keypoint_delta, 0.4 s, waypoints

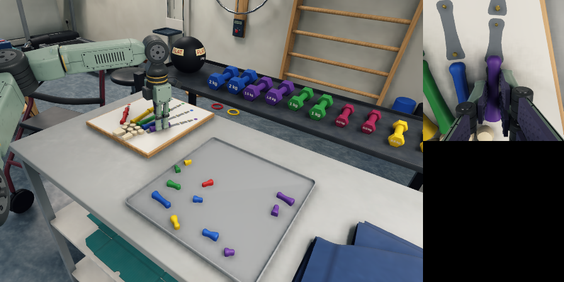R -151 468 800, 0 100 0, 60 0 -80, 13. Base. Camera 511, 3 55 83, 100 -5 0

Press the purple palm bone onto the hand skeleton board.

R489500495508499489490499509 B500500500
